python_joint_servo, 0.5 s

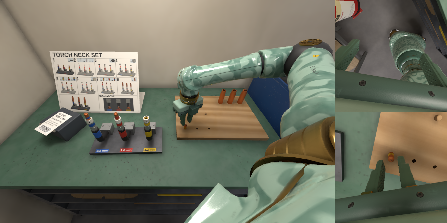R joints 115 74 -122 118 111 -88 79, 411 -370 69, -1 -1 -100, -17 -99 1, 25. L joints 144 65 -109 123 158 -121 98, 383 290 299, 0 0 -100, 0 -100 0, 110. Torso joints 272. Base. Head -40 44. Camera 156 -53 511, 55 -46 -69, -64 -77 0
right.servo_j([2.012, 1.294, -2.124, 2.058, 1.938, -1.531, 1.374])
right.gripper.move(0.025)
left.servo_j([2.516, 1.131, -1.906, 2.138, 2.760, -2.119, 1.716])
left.gripper.move(0.110)
torso.move(0.272)
base.move(0.000, 0.000, 0.000)
head.move(-0.698, 0.766)

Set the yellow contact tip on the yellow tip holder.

right.servo_j([1.947, 1.279, -2.132, 2.041, 1.867, -1.456, 1.358])
